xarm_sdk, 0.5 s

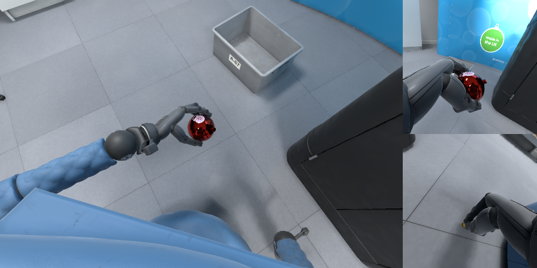R 230 -348 25, 20 0 -98, -82 -55 -17, 0, tips 15 40 123, 24 49 125, 6 44 66, -13 40 59. L 505 72 437, 11 -80 -59, -99 -2 -16, 71, tips 17 -7 123, 28 -93 125, 6 -95 124, -16 -89 121. Head 15 69. Camera 293 15 970, 35 9 -93, 26 -97 0
right.set_servo_cartesian([230.3, -348.0, 25.2, -170.1, -6.4, -57.5])
right.set_gripper_position(0)
right.move_thumb(14.7, 40.3, 123.0)
right.move_index(23.6, 49.1, 124.5)
right.move_middle(5.6, 43.9, 66.2)
right.move_ring(-13.3, 40.4, 58.6)
left.set_servo_cartesian([505.2, 71.5, 436.9, -165.2, -52.4, -100.7])
left.set_gripper_position(627)
left.move_thumb(17.0, -6.6, 123.4)
left.move_index(27.8, -93.1, 124.8)
left.move_middle(5.6, -94.8, 124.5)
left.move_ring(-16.3, -88.6, 121.1)
head.move(14.9, 68.8)

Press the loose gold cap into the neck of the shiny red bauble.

right.set_servo_cartesian([230.5, -347.6, 27.8, -170.1, -6.4, -57.4])
right.move_thumb(19.8, 50.3, 120.0)
right.move_index(22.7, 39.0, 119.8)
right.move_middle(5.6, 44.9, 63.7)
right.move_ring(-13.3, 41.3, 57.6)
left.set_gripper_position(498)
left.move_thumb(21.0, -43.8, 116.4)
left.move_index(26.8, -68.1, 123.8)
left.move_middle(4.6, -81.8, 123.5)
left.move_ring(-16.6, -88.7, 121.1)
head.move(14.8, 68.7)
